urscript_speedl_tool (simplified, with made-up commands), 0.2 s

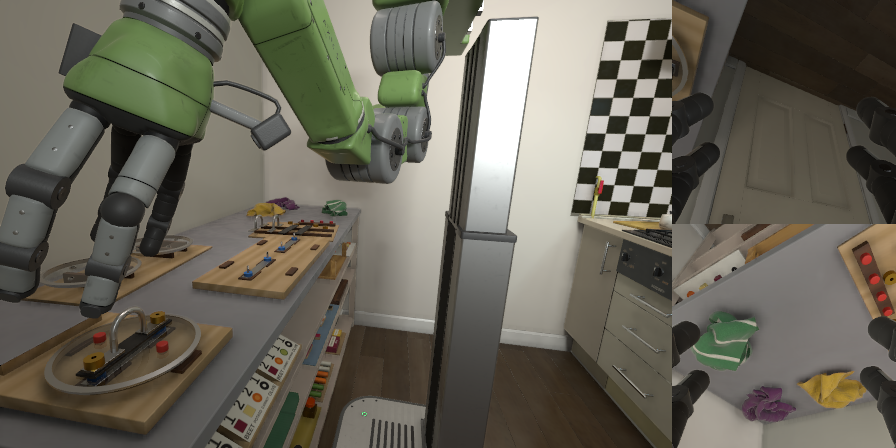R 112 68 1546, -27 93 23, -63 1 -78, 105, tips 18 -60 147, 18 61 147, -18 61 147, -18 -61 147. L -160 73 213, -34 93 -10, 27 -1 -96, 90, tips 18 53 147, 18 -53 147, -18 -53 147, -18 53 147. Base. Camera 344, 1 22 98, 100 -3 0

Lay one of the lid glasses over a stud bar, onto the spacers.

right: speedl(in_tool([-0.051, 0.215, 0.018, -0.17, -0.08, -0.39]), a=5)
right: rq_move(32)
right: set_thumb([0.000, -0.012, -0.002])
right: set_index([0.000, -0.001, 0.001])
right: set_middle([0.000, 0.001, -0.002])
right: set_ring([0.000, 0.001, 0.001])
left: speedl(in_tool([-0.051, -0.220, 0.019, 0.17, -0.08, 0.39]), a=5)
left: rq_move(50)
left: set_thumb([0.000, 0.000, 0.000])
left: set_index([0.000, 0.000, 0.000])
left: set_middle([0.000, 0.000, 0.000])
left: set_ring([0.000, 0.000, 0.000])
set_base([0.000, 0.000, 0.00])
